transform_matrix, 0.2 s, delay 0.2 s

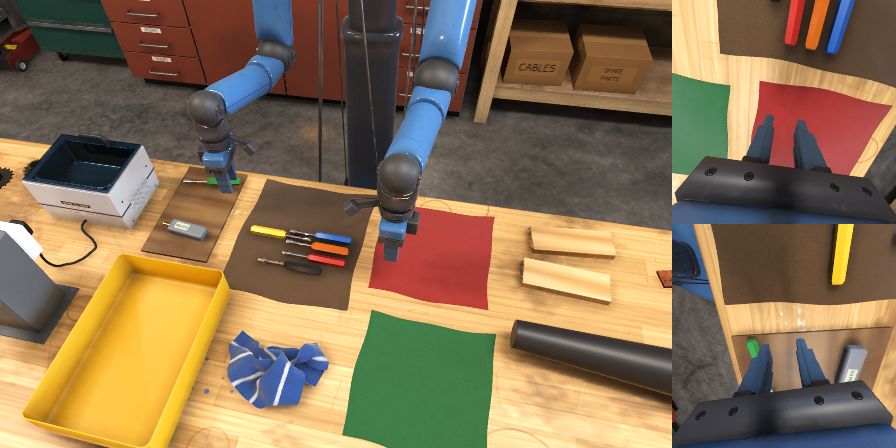R 423 -293 956, 1 0 -100, 100 6 1, 35. L 583 123 971, 0 0 -100, -100 10 0, 30. Camera 1181 131 1799, -61 -13 -78, -16 99 -4
right matrix: -0.059 0.998 0.006 0.423 0.998 0.059 0.001 -0.293 0.000 0.006 -1.000 0.956; gripper: 0.035
left matrix: -0.096 -0.995 0.000 0.583 -0.995 0.096 -0.002 0.123 0.002 0.000 -1.000 0.971; gripper: 0.030

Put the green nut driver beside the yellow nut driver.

right matrix: -0.113 0.994 0.000 0.388 0.994 0.113 0.001 -0.343 0.001 0.000 -1.000 0.949
